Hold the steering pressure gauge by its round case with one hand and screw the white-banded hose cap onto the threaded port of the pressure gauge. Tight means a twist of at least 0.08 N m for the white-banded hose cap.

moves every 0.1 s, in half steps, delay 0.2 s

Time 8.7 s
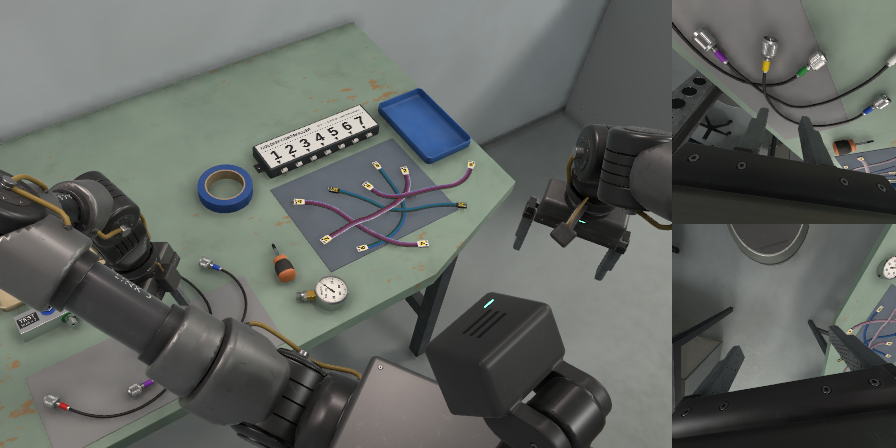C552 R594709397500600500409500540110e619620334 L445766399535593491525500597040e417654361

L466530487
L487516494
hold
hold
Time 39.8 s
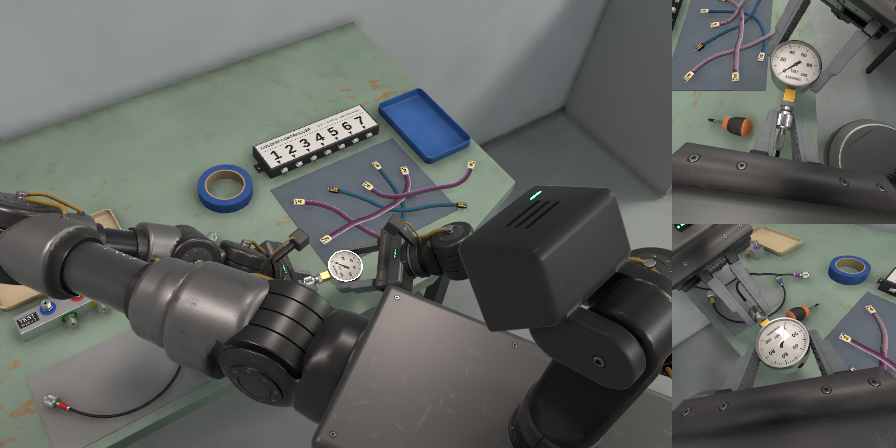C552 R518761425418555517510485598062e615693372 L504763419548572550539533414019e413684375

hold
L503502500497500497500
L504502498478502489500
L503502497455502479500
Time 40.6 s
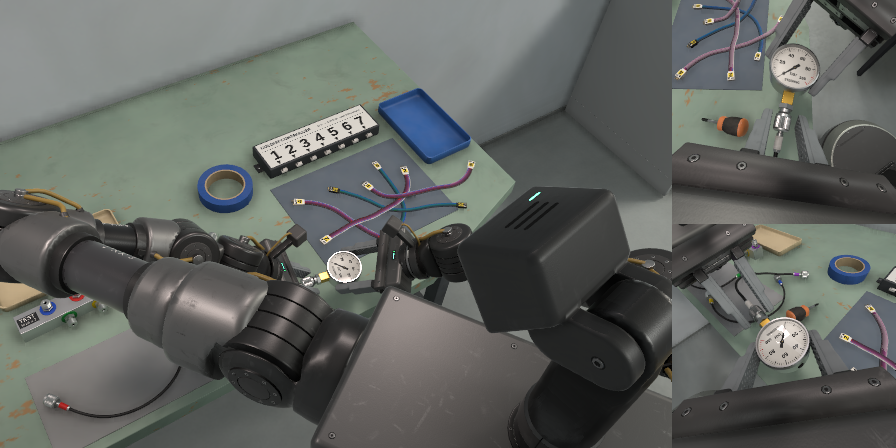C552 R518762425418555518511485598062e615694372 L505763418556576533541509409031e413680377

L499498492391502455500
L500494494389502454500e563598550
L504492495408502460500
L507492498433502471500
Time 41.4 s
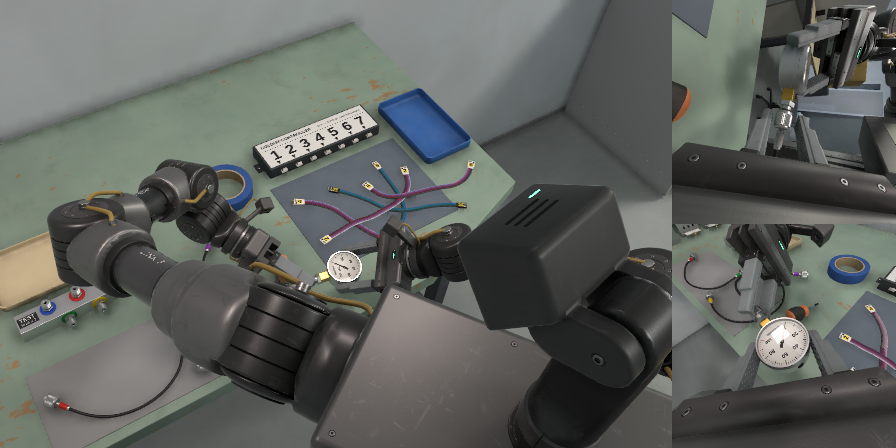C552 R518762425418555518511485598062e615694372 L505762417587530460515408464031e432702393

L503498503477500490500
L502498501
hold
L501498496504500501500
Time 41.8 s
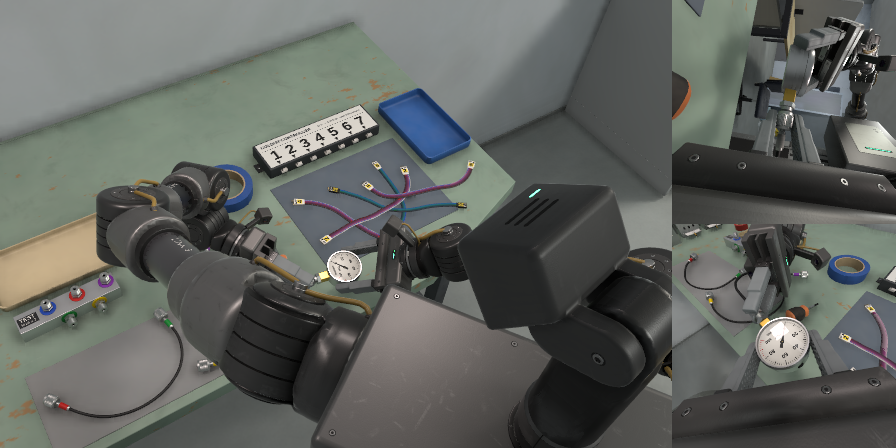C552 R518762425418555518512485598062e615694372 L505762417588515456507402481019e441703401

L501502496518500507500
L500502497531500513500e438492449
L498500499538500517500
L498500499542500518500
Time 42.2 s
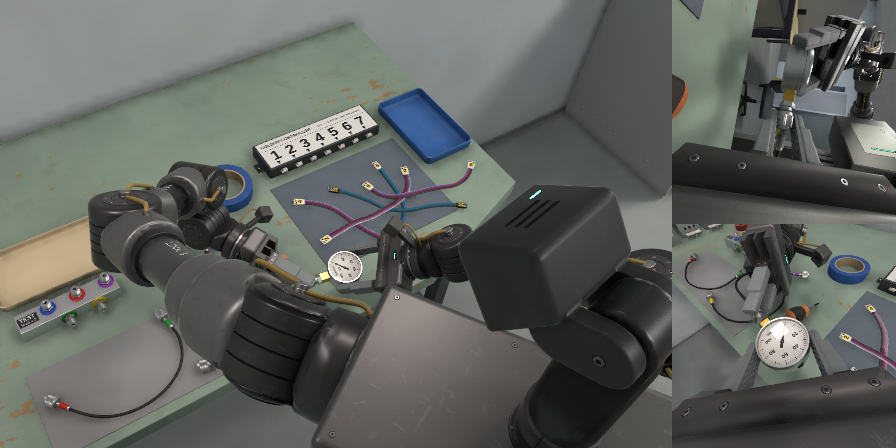C552 R518762425418554518511485598062e615694372 L505762417588524458512405471019e436704396

L500500500542500518500
L500502500551500523500
L499504502576500534500
L497504503597498544500
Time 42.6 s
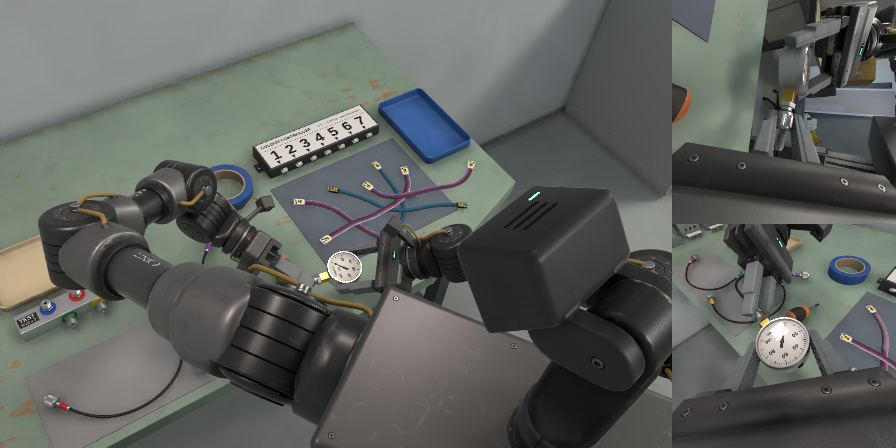C552 R518762425418554518511485598062e615694372 L505763417583546469523420444019e424697387

L497500503605498547500
L500498503605498547500
L500498503595498540500
L499498504579500534500
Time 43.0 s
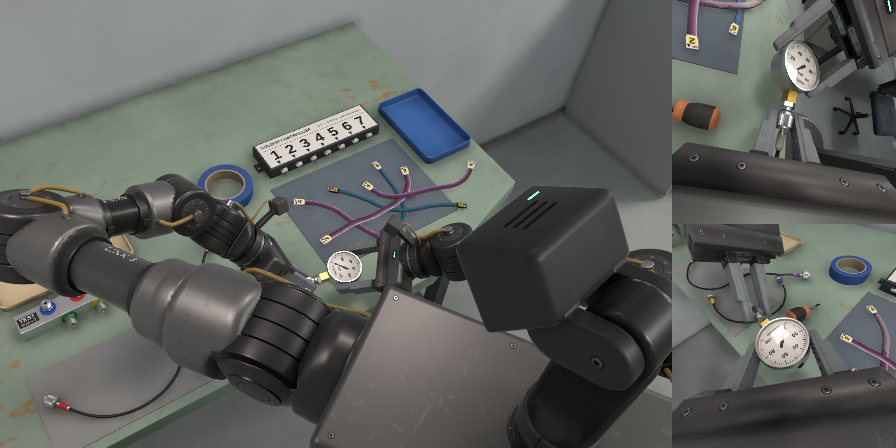C552 R518761425418554517510485598062e615694372 L505763418564576514540483410019e414681379

L502496504572500531500
L500496503558500524500
L500498497535500515500
hold
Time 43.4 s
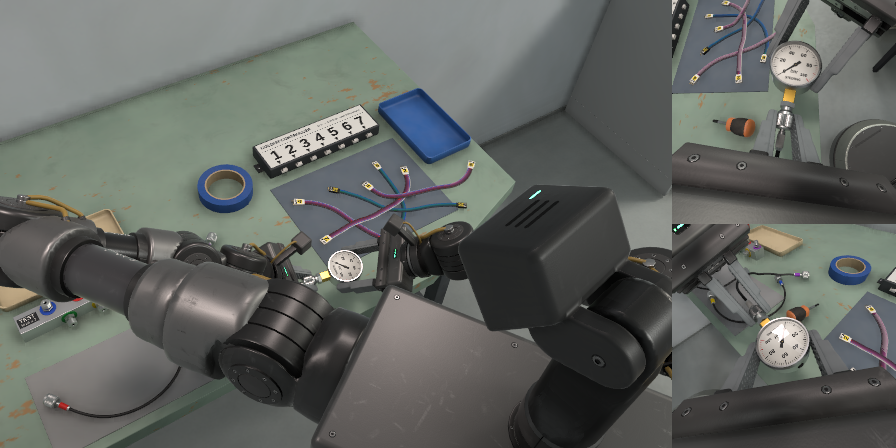C552 R518761425418555516510485598062e615693372 L504763419546572552539536415019e413686375

hold
hold
L504498498498500499512
L503498497
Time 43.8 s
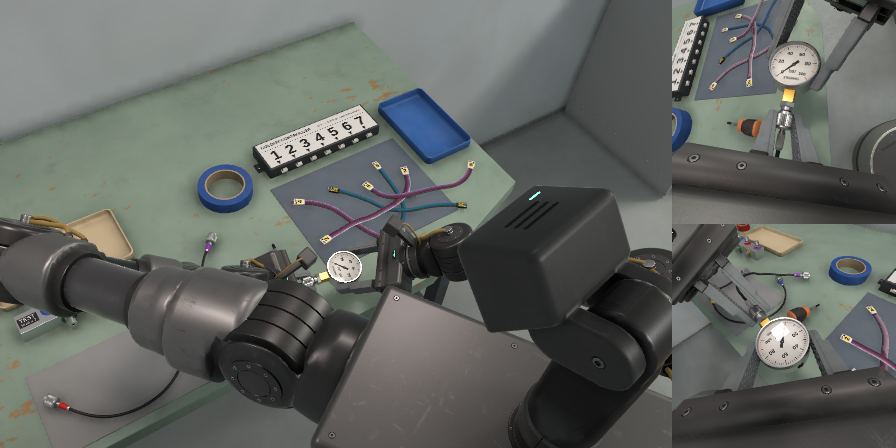C552 R518761425418554517511485598062e615693372 L504763419545570556538542418019e413688373

hold
hold
L503500500491502495500
L504502498468502485500
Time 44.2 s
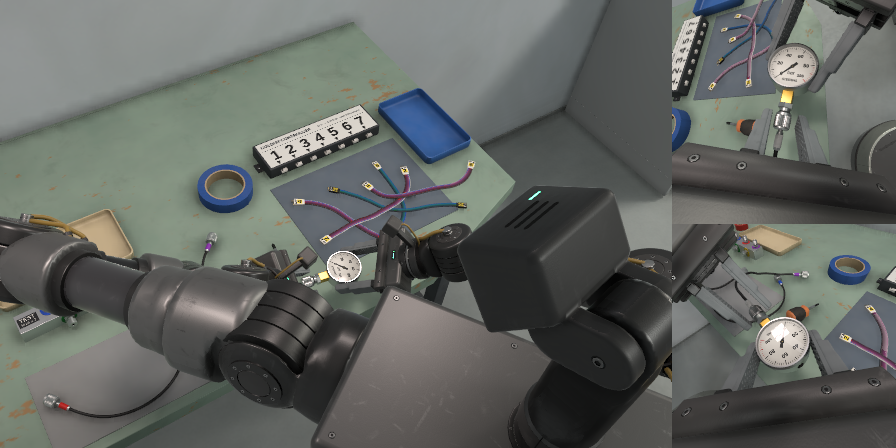C552 R518762425418555518511485598062e615694372 L504763419545570556538541417031e413688373

L501500498446502477500
L498500496431502472500
L497500495417502465500
L498502493401502459500
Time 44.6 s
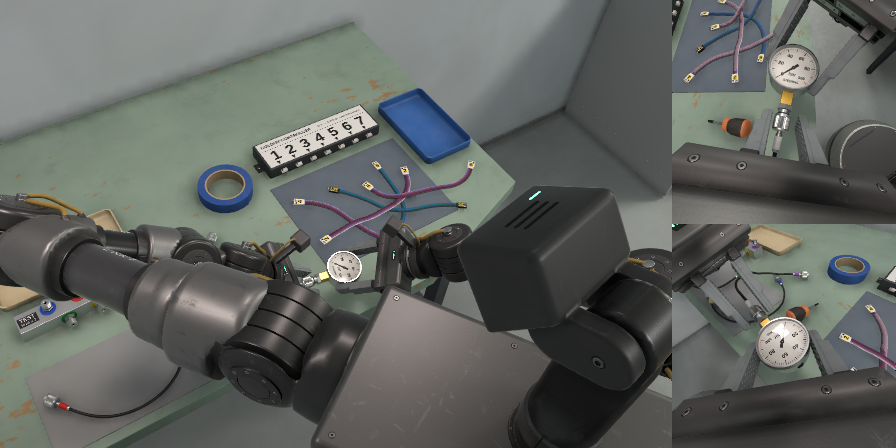C552 R518762425418555518511485598062e615694372 L505763419554575538540517410031e413682377

L498498493391502455500
L501496493388502452500
L502492494401502456500
L507492495425502467500
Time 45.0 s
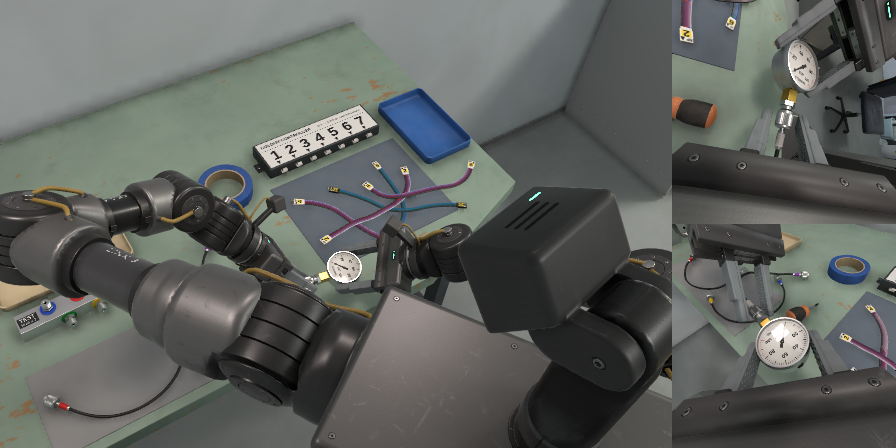C552 R518762425418555518511485598062e615694372 L504763417574566489534448422031e416685381

L505494497450502478500
L505496494459502483500
L504498495462502483500
L503498497462502483500
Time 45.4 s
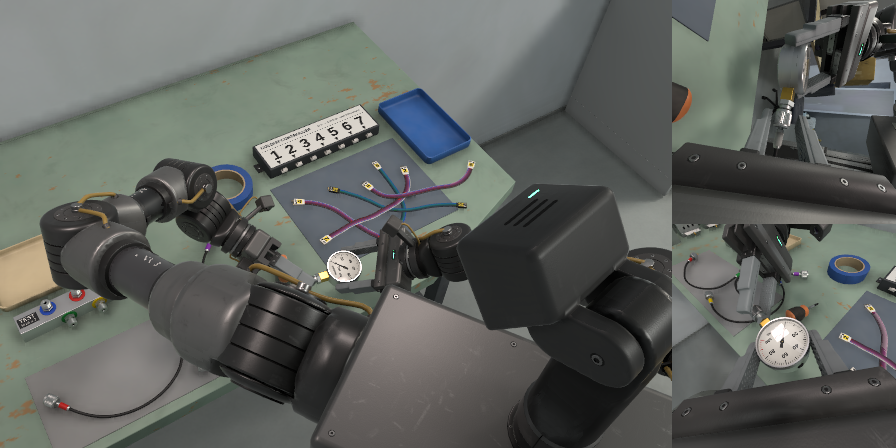C552 R518762425418555518511485598062e615694372 L504762417585537463519413455031e427700389

L502498501465500485469
L503498503477500490500
L502498501
hold
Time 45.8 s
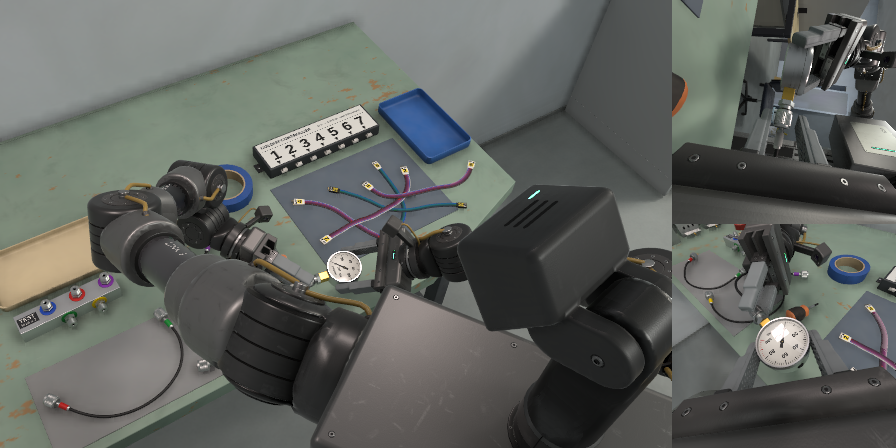C552 R518762425418555518511485598062e615694372 L505762417588516456508402480031e441704401

hold
hold
hold
hold
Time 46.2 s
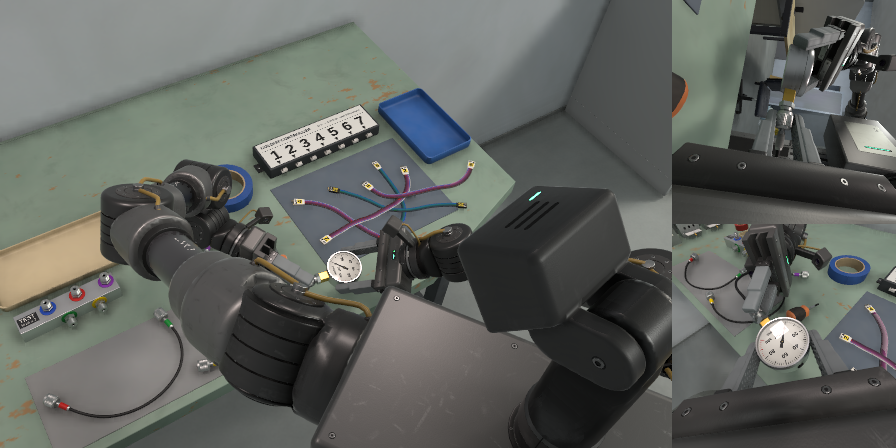C552 R518762425418555518511485598062e615694372 L505762417588516455508402480019e442704402

L503498497502500501500
L501500496513500506500e465500470
L501502496529500512500
L500502497539500516500
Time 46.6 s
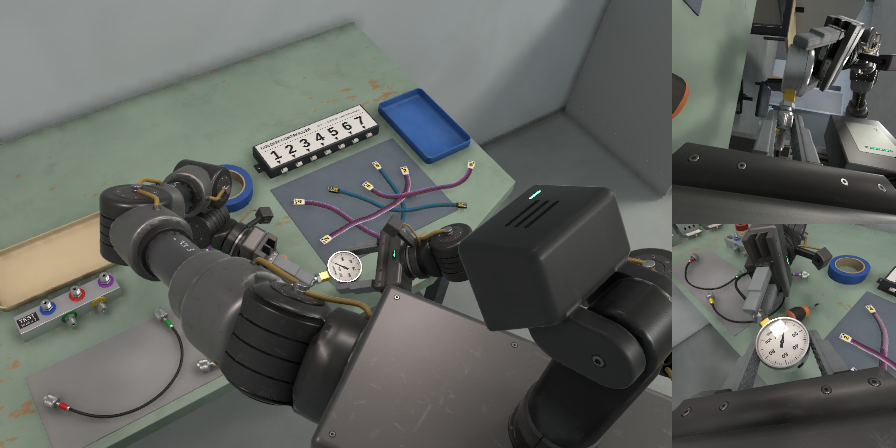C552 R518762425418554518511485598062e615694372 L505762417588517455508403479019e442704401

L498500499542500518500
L500500500541500520500
L500500500547500522500
L499504502569500531500
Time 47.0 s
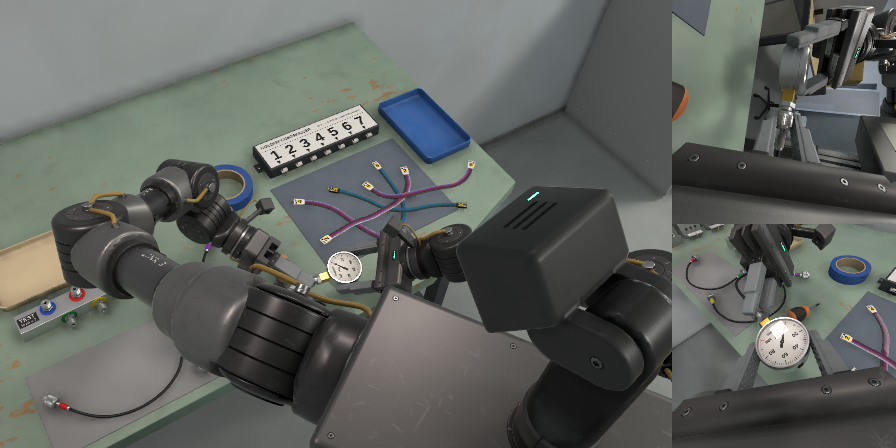C552 R518762425418554517511485598062e615694372 L505762417585537463519413455019e430702391

L496504502595498540500
L496502502608498546500
L499498502610498548500
L500496503596500542500
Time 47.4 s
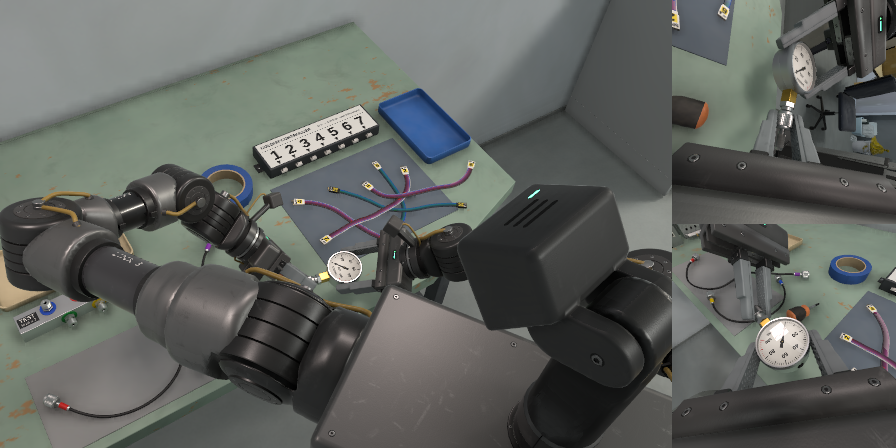C552 R518762425418554517510486598062e615694372 L505763418573568491535452419019e418690382

L502496504580500536500
R500502503501504498500 L502498504570500529500
L502496501561500527512
R497502500 L497496497538500517500
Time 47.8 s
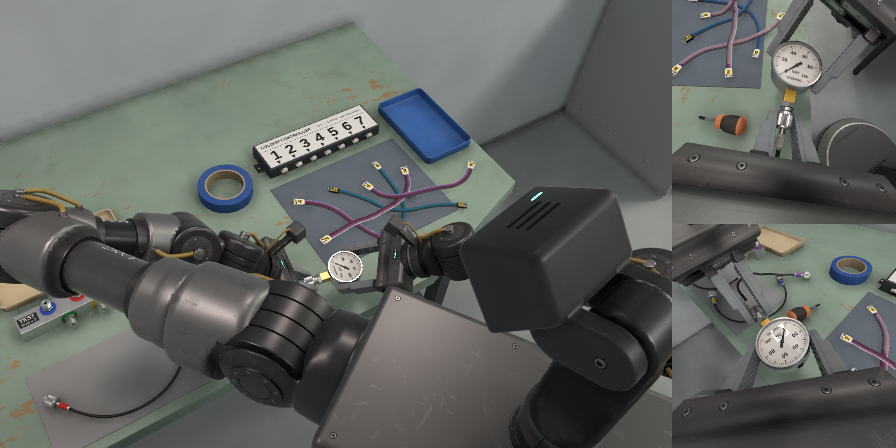C552 R518761425418554516510485598062e615693372 L505763419552576539540519410019e413680377

hold
L500500500
L503502500494502498500
L504502498474502488500
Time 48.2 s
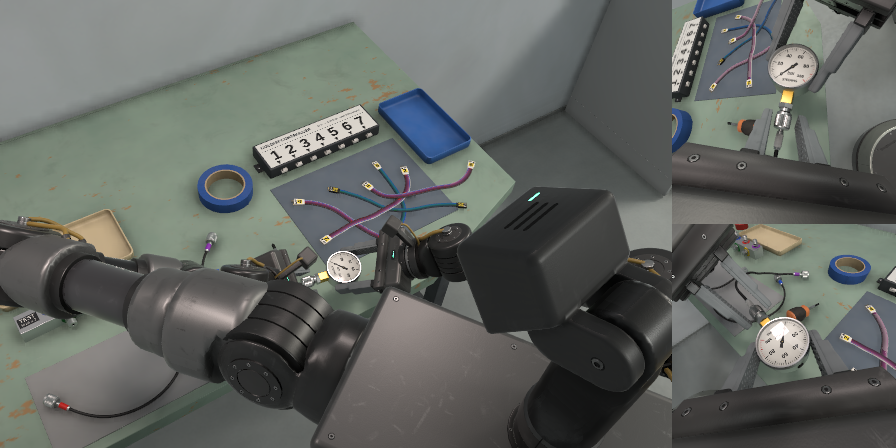C552 R518762425418555518511485598062e615693372 L504762419545570556537542417031e412688373

L503502497450502478500
L500500497434500472500
L498502496423500467500
L500502494407502461500
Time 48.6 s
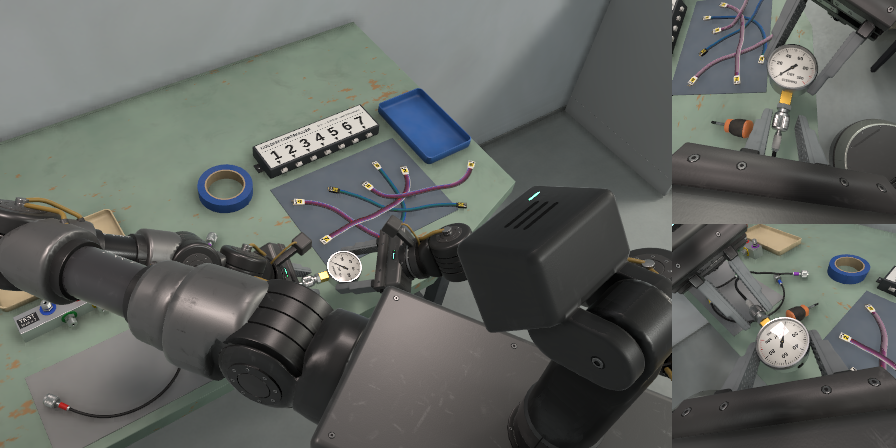C552 R518762425418555518511485598062e615693372 L505763418555576535540514409031e413681377

L498500493393502455500
L501496493388502452500
L502494494393502455500
L507492495415502463500
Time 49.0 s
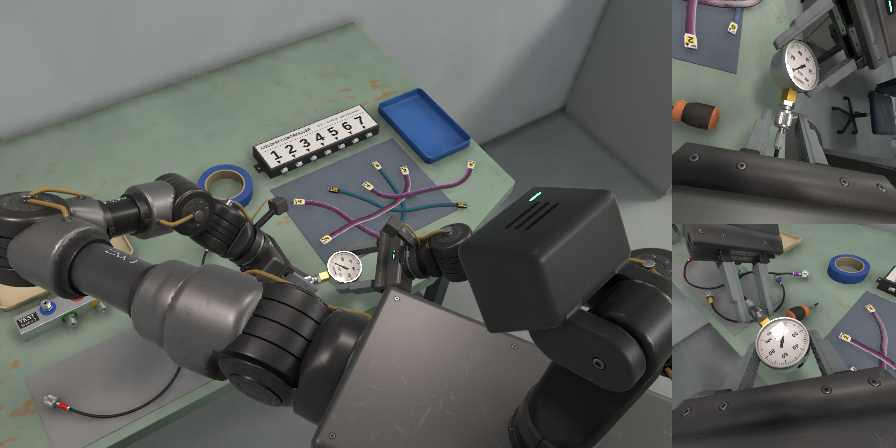C552 R518762425418555518511485598062e615693372 L504763418573568493535454419031e415685380

L507492498444500475500
L505494494459502483500
L502496494463502484500
L503498497462502483500
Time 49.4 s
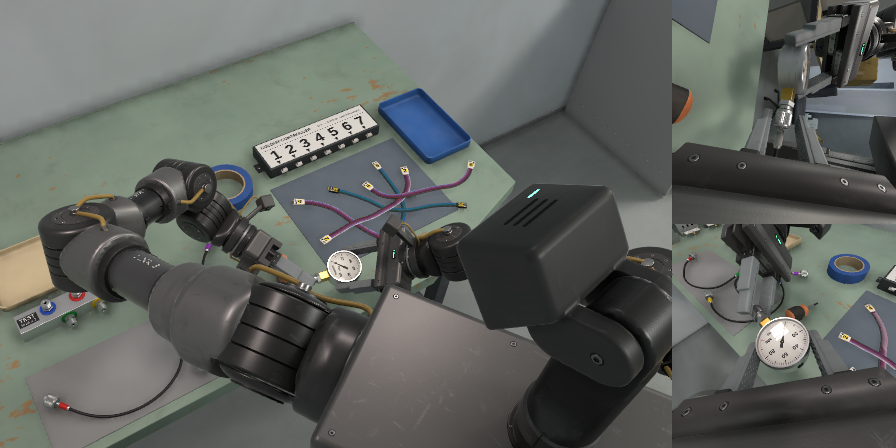C552 R518762425418555518511485598062e615693372 L505762417585539464520414454031e427701388

L503498500462500483469
L503498503471500488500e554498550
L502498501
hold
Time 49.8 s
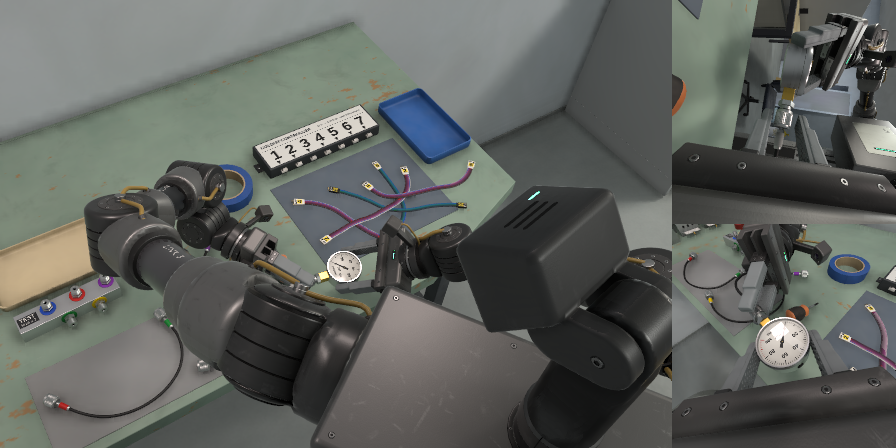C552 R518762425418555518511485598062e615693372 L505762417588518456509403477031e438705398

hold
hold
hold
L501500498510500504500
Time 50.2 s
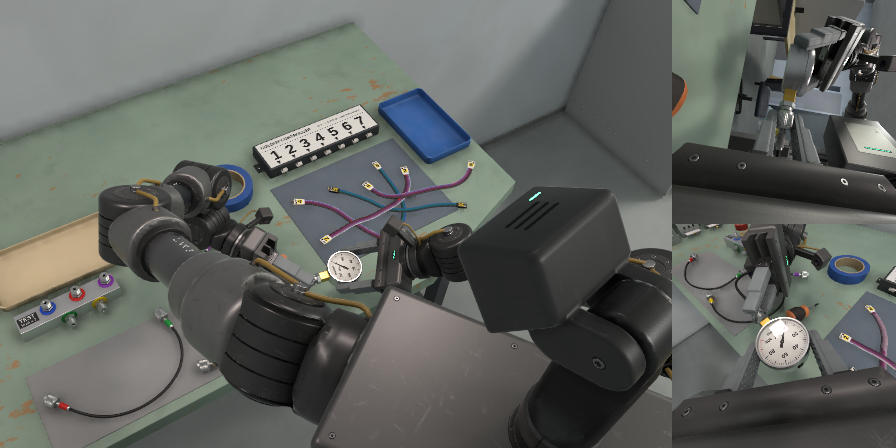C552 R518762425418555518511485598062e615694372 L505762417588516455508402480019e442704401

L501502496525500511500e446494458
L500500497537500516500
L498498499541500517500
L500500500542500518500
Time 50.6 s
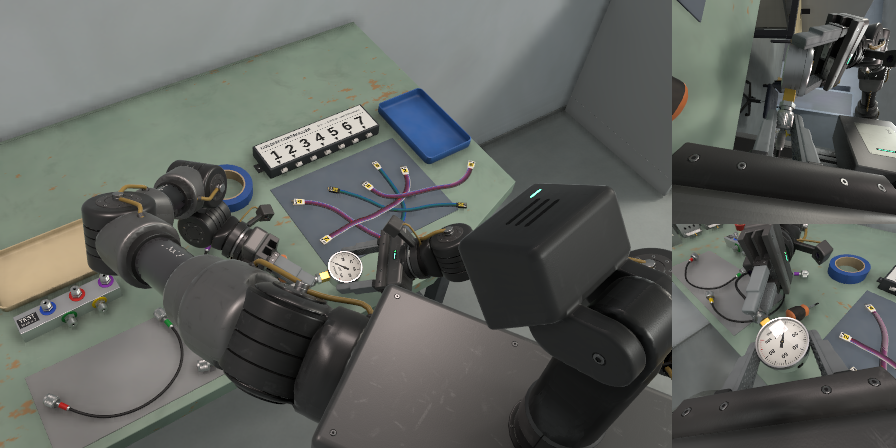C552 R518762425418554517511485598062e615694372 L505762417587524457512405471019e437704397

L500502503544500520500
L499504502563500528500
L497504503589500538500
L499500502605498547500
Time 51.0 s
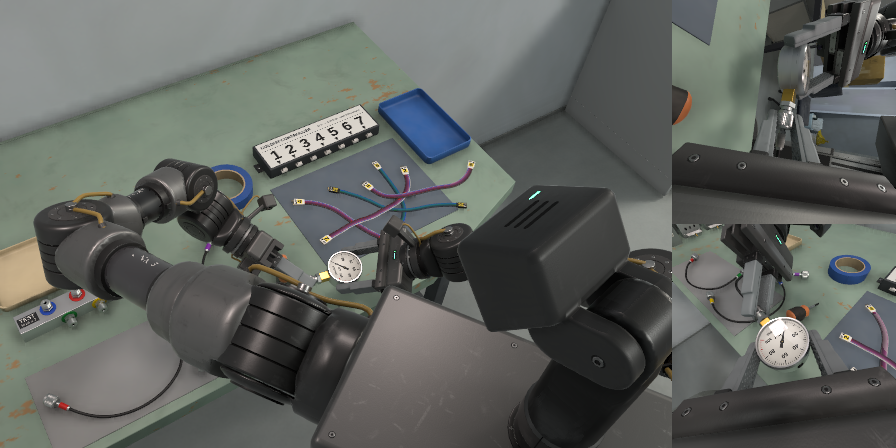C552 R518762425418554517511485598062e615694372 L505763417581551471526425440019e423696386

L499498502608498546500
L500496503601500543500
L500496506588500536500
L502496504573500532500
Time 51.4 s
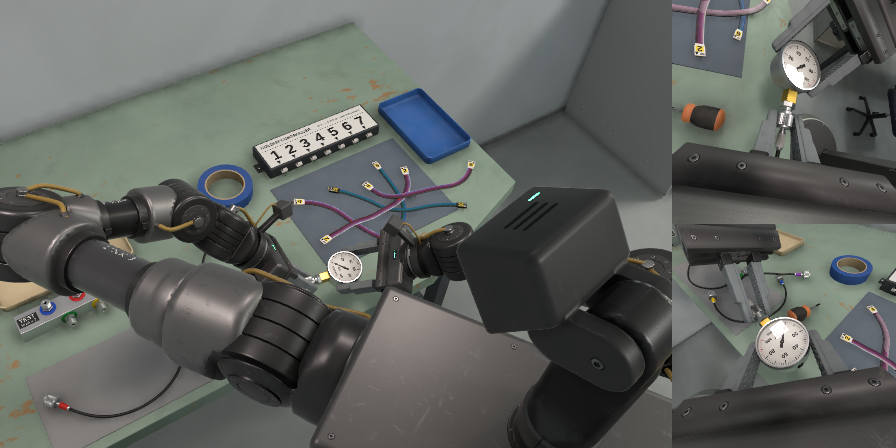C552 R518761424418555516510485598062e615693372 L505763418563576514540483410019e415682380

L502496501566500528500
L500496497547500519500
L500496497523500510500
hold
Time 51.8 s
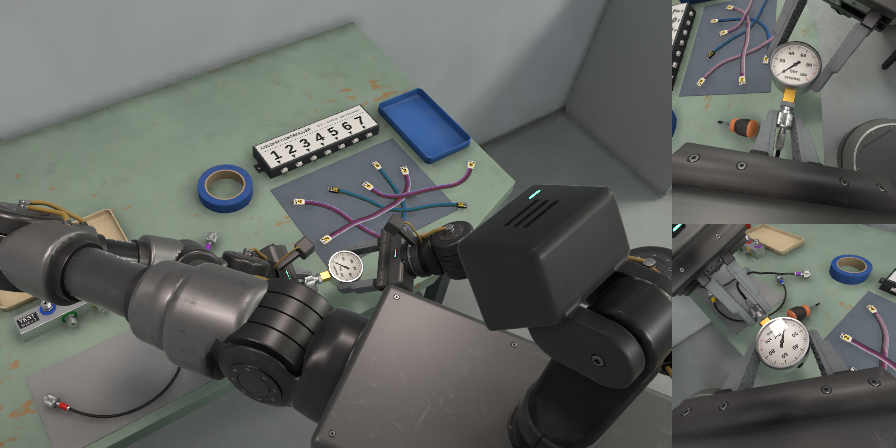C552 R518761424418555516509485598062e615693372 L504763419545571554538539416019e413687374

hold
L504498498500502497512
hold
L503498497
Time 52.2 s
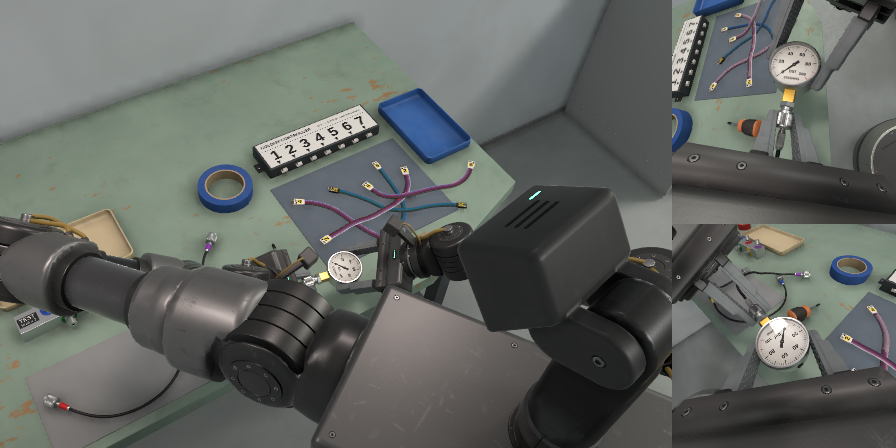C552 R518761425418555517510485598062e615693372 L504763419544570556537542417019e413688373

hold
hold
L503500500482500493500
L504500498458500482500
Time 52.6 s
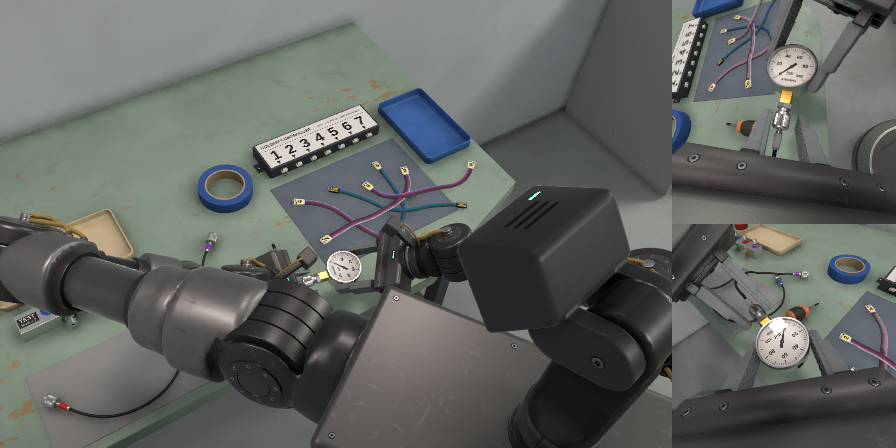C552 R518762425418555518511485598062e615693372 L504763419545570556537542417031e413687373

L501500498440500474500
L498502496429500472500
L498502493415502466500
L498498493402502460500
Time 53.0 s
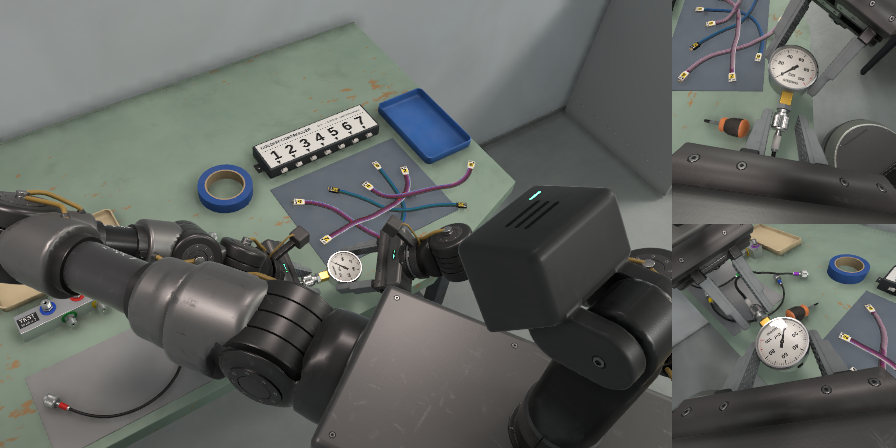C552 R518762425418555518512485598062e615693372 L505763418555576535540513409031e413681377

L498498493393500455500
L500496494389500454500
L504494495402500457500
L507490498425500467500
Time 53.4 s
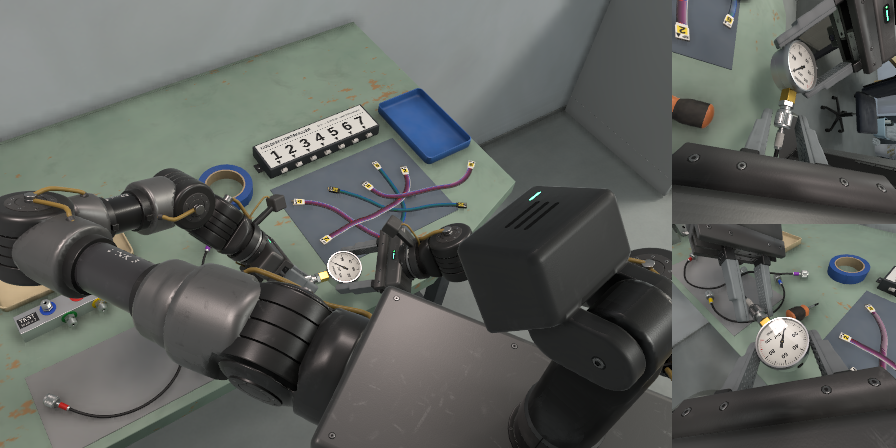C552 R518762425419555518511485598062e615693372 L504763417577561481532437429031e419691383

L505492497446502477500
L504494495453502481500
L504496495456502480500
L503498500459500483469
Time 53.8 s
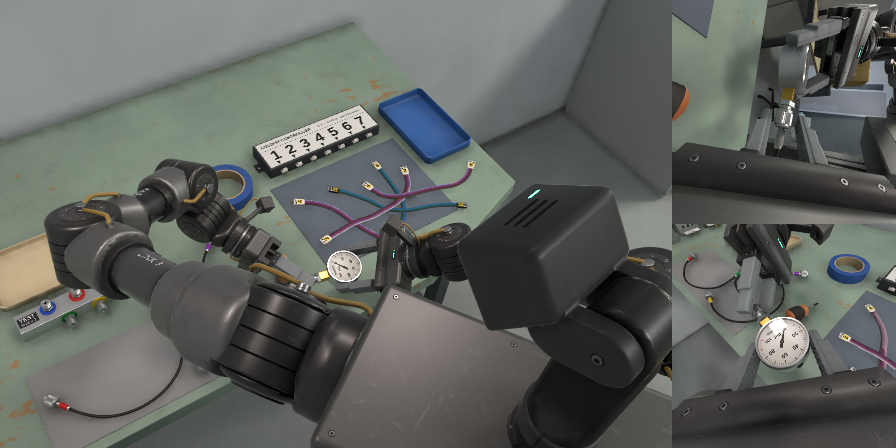C552 R518762425418555518511485598062e615693372 L505762417586535461518410459031e428701390

L503498503475500489500
L502498501
hold
L501498496504500501500
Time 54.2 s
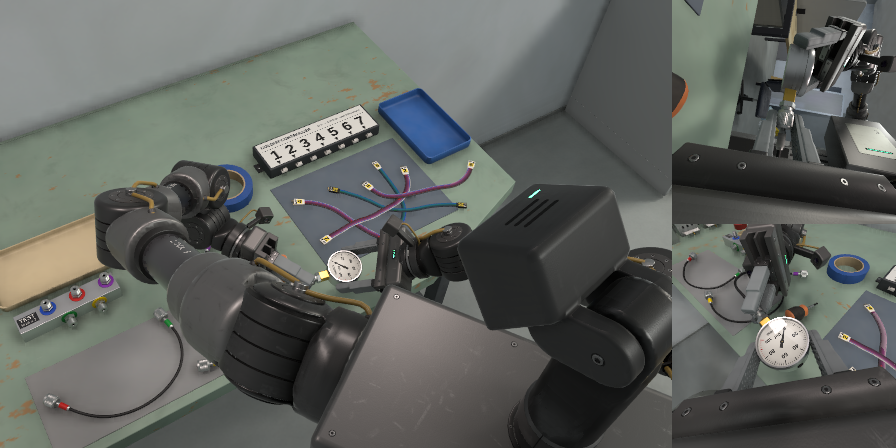C552 R518762425418555518512485598062e615693372 L505762417588517456509402481019e441704400

L501500496518502507500
L501502498532502515500
L500502500542500518500
L498500499545500518500
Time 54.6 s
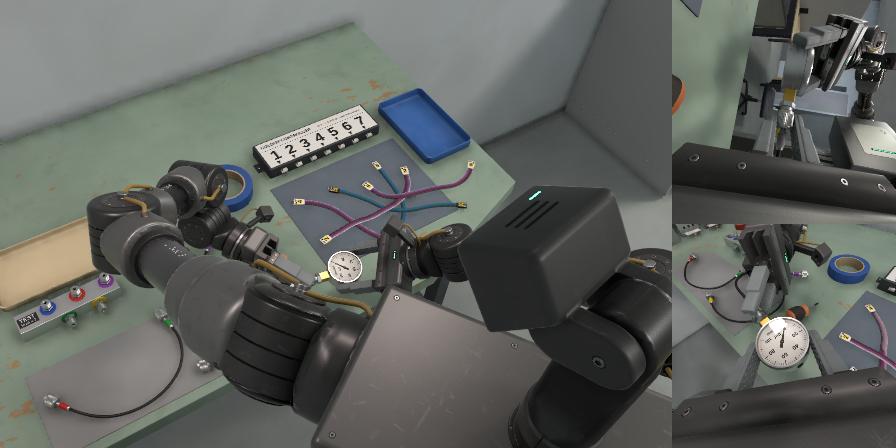C552 R518762425418554518511485598062e615694372 L505762417587526457513405470019e436704396

L500500500545500518500
L499502502556500525500
L500504503579500534500
L497502503599500544500
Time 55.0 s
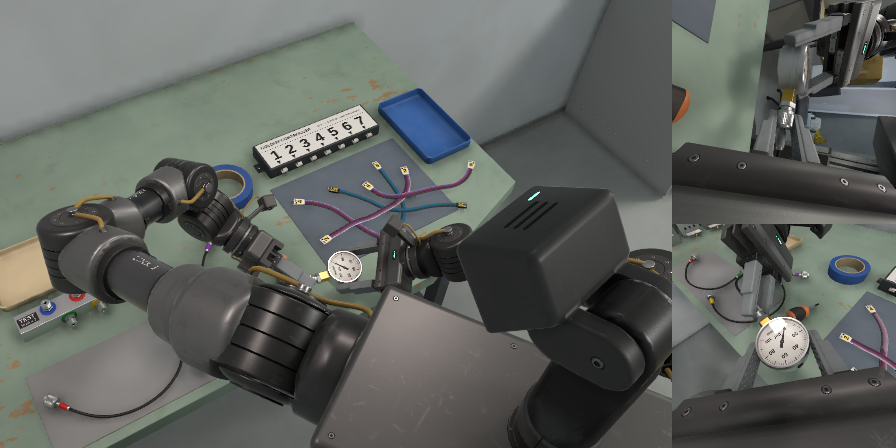C552 R518762425418555518511485598062e615694372 L505763417581549470525423442019e424698386

L499498502607500545500
L500496503605500544500
L502496504590500536500
L502498504576500532500
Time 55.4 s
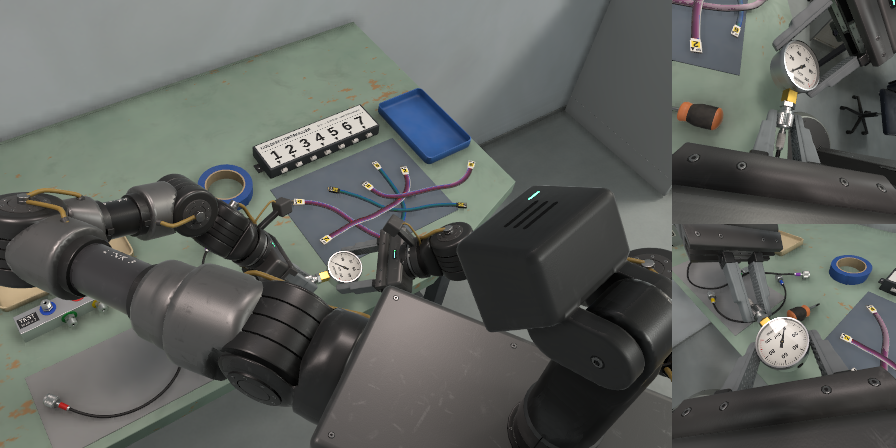C552 R518761425418555516510485598062e615693372 L505763418564576510540478411019e415685379

L503496503569502528500
L501496498554500523512
L501496496531500513500
L503498497
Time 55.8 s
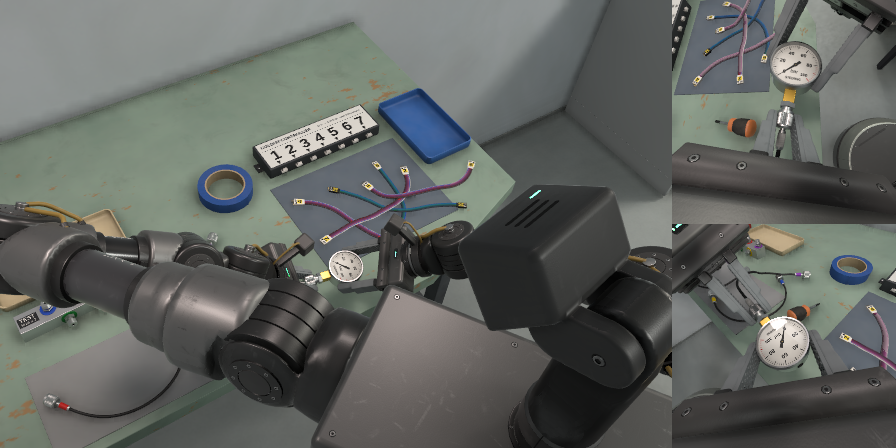C552 R518761425418555516509486599062e615693372 L505763419546573550538534414019e413684375

hold
L503504500488502492500
L504504498465502483500
L501502498444502475500
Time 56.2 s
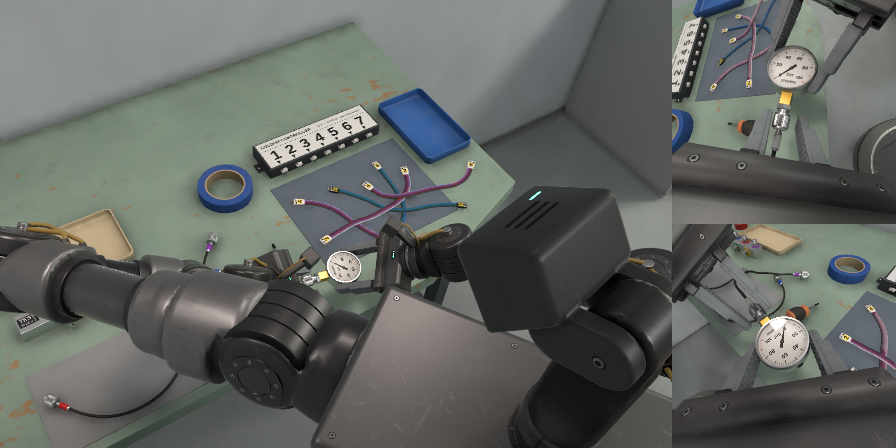C552 R518762425418555518512485598062e615693372 L505762419544570556537542417031e413690371

L498502496431500472500
L497502495418500466500
L498500493405500460500
L498498493395500456500
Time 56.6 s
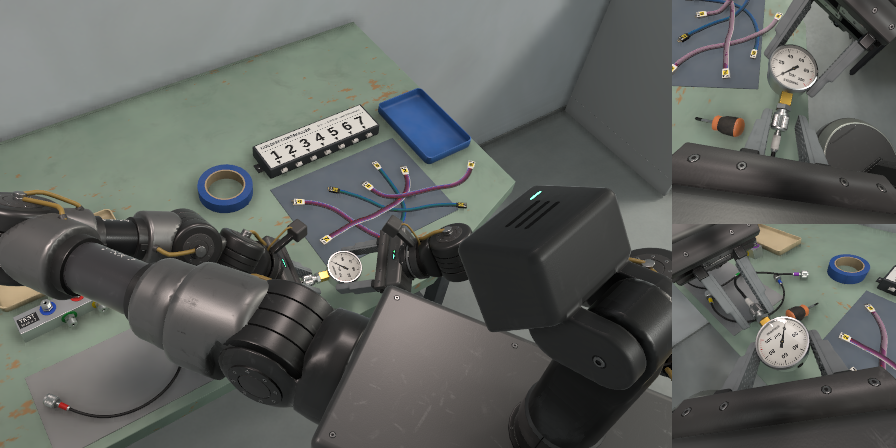C552 R518762425418555518512485598062e615693372 L505763418557577528540503409031e413681377

L500498494389502454500
L504494495398502456500
L508492497421500466500
L505492497444500475500
